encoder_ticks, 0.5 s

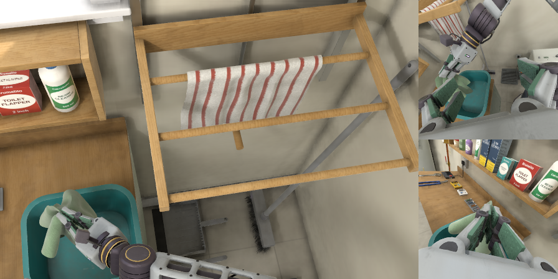R joints -43 122 57 133 -119 27 59, 546 -51 334, 67 61 -42, 67 -74 0, 3. L joints 66 35 -26 141 -90 87 24, 341 6 415, 29 -77 -57, -94 -35 -2, 112. Torso joints 311. Camera 184 -239 1428, 42 -13 -90, -18 -98 6
1554,3437,2695,3556,689,2360,2714,3,2801,2448,1758,3653,1022,3044,2326,112,311

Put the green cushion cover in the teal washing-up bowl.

1549,3436,2691,3556,687,2353,2711,5,2801,2448,1758,3653,1022,3043,2326,112,311
